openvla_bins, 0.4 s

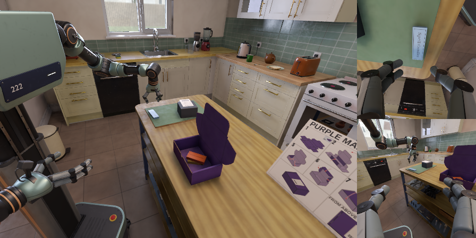R -343 133 548, 33 -36 87, 94 20 -28, 112, tips 0 -65 145, 12 64 147, -12 64 147. L -174 -126 1149, -14 63 77, -88 27 -38, 56, tips 0 37 145, 12 -36 147, -12 -36 146. Base. Camera 1473, 3 -85 -52

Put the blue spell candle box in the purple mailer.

128 128 128 128 128 128 228 128 128 128 128 128 128 128 128 128 127 177 158 128 128 128 114 128 128 128 128 128 128 128 128 128 128 128 128
